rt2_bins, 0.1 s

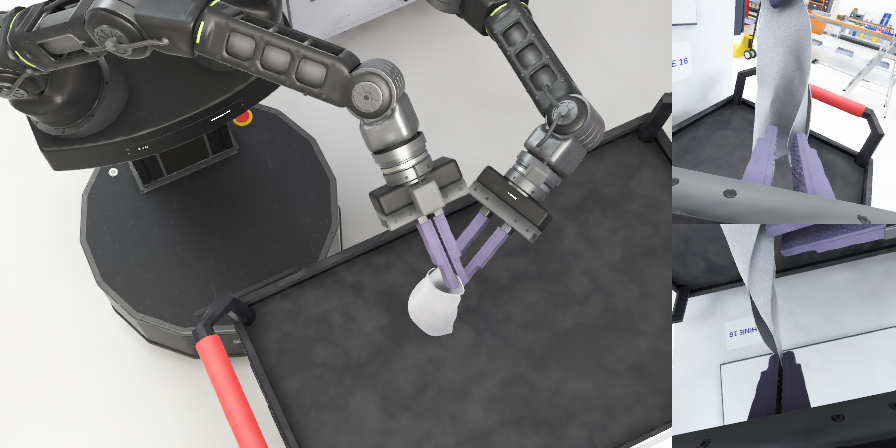R 680 219 1192, 82 3 -58, -4 100 1, 2. L 635 251 1068, 35 -87 -35, -93 -37 -1, 18. Camera 1101 -72 2539, -38 13 -92, 42 91 -5

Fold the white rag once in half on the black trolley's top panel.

0 128 128 128 128 128 128 255 128 127 126 125 127 128 214
